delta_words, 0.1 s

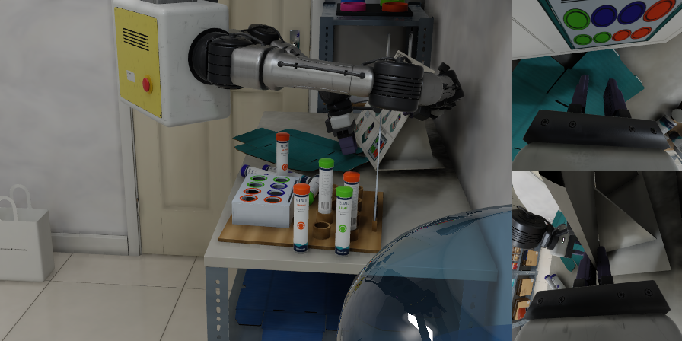R 410 484 1828, -28 51 82, 91 41 6, 7. L 263 619 1914, 25 96 -10, -24 -4 -97, 28. Base. Camera 1528, 0 34 94, 100 0 0

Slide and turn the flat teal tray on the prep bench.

R left 11 down 2 away 14 ccw 1 tipright 2 close 3 L left 9 down 1 away 17 tipnear 1 cw 9 tipright 1 close 3 B500500500
